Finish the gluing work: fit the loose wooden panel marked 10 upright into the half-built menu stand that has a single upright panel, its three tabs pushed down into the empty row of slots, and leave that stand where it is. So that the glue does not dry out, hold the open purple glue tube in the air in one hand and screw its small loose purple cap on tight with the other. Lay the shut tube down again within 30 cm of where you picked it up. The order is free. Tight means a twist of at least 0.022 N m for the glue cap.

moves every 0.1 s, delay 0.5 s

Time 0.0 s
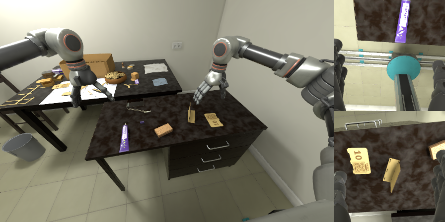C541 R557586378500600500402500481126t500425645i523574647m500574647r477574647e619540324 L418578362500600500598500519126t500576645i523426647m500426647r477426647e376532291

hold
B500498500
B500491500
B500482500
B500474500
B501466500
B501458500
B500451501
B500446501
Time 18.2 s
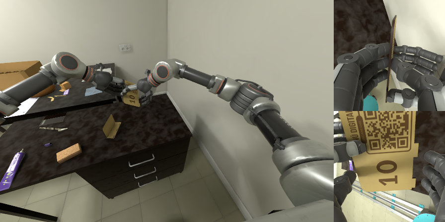C541 R459584377429568518568560541100t500440645i523558647m500558647r477558647e578562341 L447576383561567543577438486000t500509644i523494645m500494645r477494645e370557289

R538511532495504501500 L498504501499500504500
R537518537494505501500 L494510502497499510500
R536521537495505501500e508508498 L489516503495498516500e508479507
R535521536495505501500e511512494 L485520503494497522500
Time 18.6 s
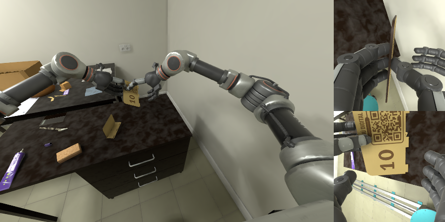C541 R471574375429568519568561541100t500440645i523558647m500558647r477558647e586559340 L447576383561567543577438486000t500509644i523494645m500494645r477494645e370557289

R535520536495505502500 L482523504493497526500
R535521536495505502500 L482525505492498527500
R534520536495506501500 L482527505491498528500
R532519534496505500500 L481527505490497528500
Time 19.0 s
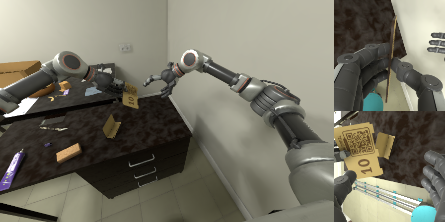C541 R488579389429568518570564531100t500440645i523558647m500558647r477558647e596562336 L445579383554574541583446488000t500509644i523494645m500494645r477494645e371555289

R527516529497504501500 L481526505490497528500
R521513522497504501500 L482527505490498528500
R514508514498503500500 L482528505489498527500
L482528505489498527500
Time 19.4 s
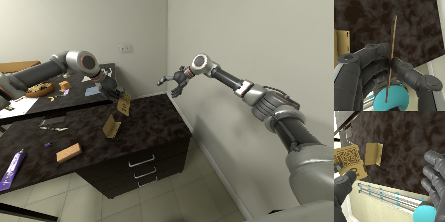C541 R503588405429568517570568521100t500440645i523558647m500558647r477558647e599567335 L436590385521592533598480496000t500509644i523494645m500494645r477494645e378545295

R500500501 L485533504491498523500
L492543502494499515500
L496549501497499507500
L498550500
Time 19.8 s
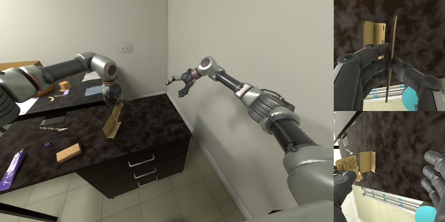C541 R514595417429568517570570513100t500440645i523558647m500558647r477558647e596570335 L427602387480596518598520499000t500509644i523494645m500494645r477494645e393540305

L500542499500500501500
L501531499
L501519500
L500509500
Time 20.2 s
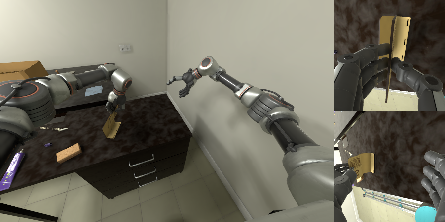C541 R515595417429568518570570512100t500440645i523558647m500558647r477558647e596570336 L421618388454589506589546498000t500509644i523494645m500494645r477494645e409546312

hold
hold
hold
L501501500500500498500
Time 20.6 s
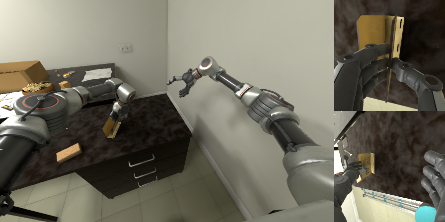C541 R515595417429568518571570512100t500440645i523558647m500558647r477558647e596570336 L421635388453588505588547498000t500509644i523494645m500494645r477494645e413557314

L501503499500500497500t500474485m500515493
L500504499
L500503499
L501502499
L500502499
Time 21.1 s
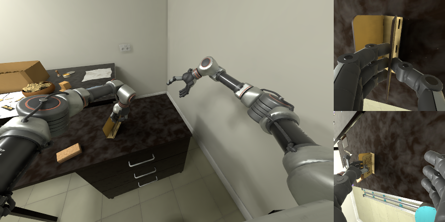C541 R515595417429568518571570512100t500440645i523558647m500558647r477558647e596570336 L421636388453588505588547498000t500509644i523494645m500494645r477494645e414558314

L500502499500499500500
L500501499
L501500498
L500500498
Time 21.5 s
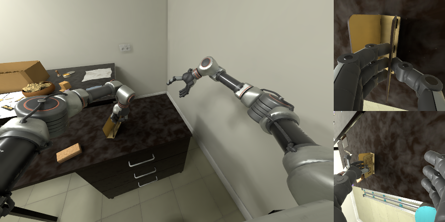C541 R515595417429568518571570512100t500440645i523558647m500558647r477558647e596570336 L421637388455589506589545498000t500509644i523494645m500494646r477494645e413559314

L499501500499499500500
L500501502498499500500
L500502502497499500500
L500502502
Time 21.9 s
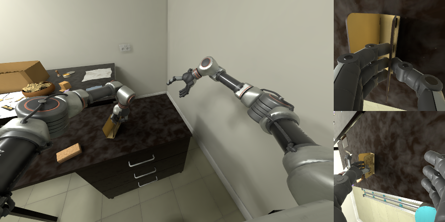C541 R515595417429568518571570512100t500440645i523558647m500558647r477558647e596570336 L421638387455589505589545498000t500509644i523494645m500494646r477494645e413559314

L501501502499500500500
L502500501
L502500500
L501500500500500499500
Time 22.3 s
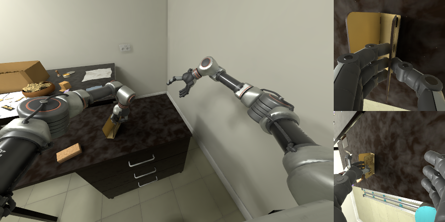C541 R515595417429568518571570512100t500440645i523558647m500558647r477558647e596570336 L421638387455589503589545499000t500509644i523494645m500494646r477494645e414560314

L497498500500500494500
L492497500500500489500
L489498500500500487500
L488498501499500486500
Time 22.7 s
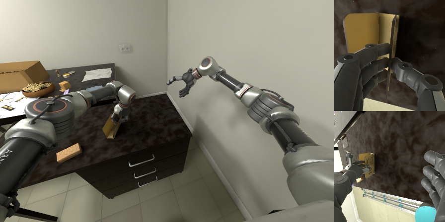C541 R515595417429568518571570512100t500440645i523558647m500558647r477558647e596570336 L421639388455589501589545498000t500509644i523494645m500494646r477494645e416561315

L488499501499500486500
L489501500500500487500
L491502500500500489500
L493502500500500492500
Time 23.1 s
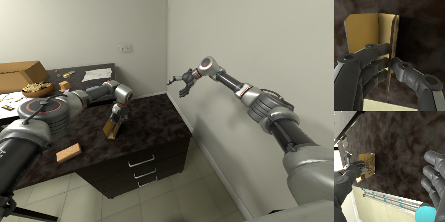C541 R514595417429568518570570512100t500440645i523558647m500558647r477558647e596570336 L420638388463593501593537498000t500509644i523494645m500494646r477494645e411561313

L496503500
L499503500500500499500
L500502500
hold
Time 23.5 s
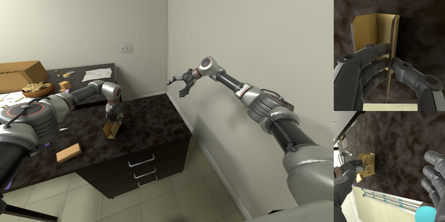C541 R515595417429568518571570512100t500440645i523558647m500558647r477558647e596570336 L416638388482598500598518498000t500509644i523494645m500494646r477494645e402562310

hold
Lt500487494i500507497m500508497r500507497
Lt500501500i500501500m500501500r500501500
Li500499500m500499500r500499500
